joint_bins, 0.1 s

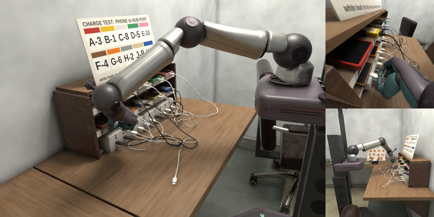R joints -24 77 47 54 97 -100 2, 598 290 99, 48 -12 -87, -24 -97 0, 0, tips 18 37 106, 20 49 107, 6 44 74, -10 40 66, -21 39 59. Torso joints 743. Base. Camera 112 922 479, 40 -84 -37, -91 -41 -5

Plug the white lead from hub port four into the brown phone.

128 128 128 128 128 128 128 1 128 130 127 128 126 127 128 128 128 128 128 128 129 128 127 128 128 128 128
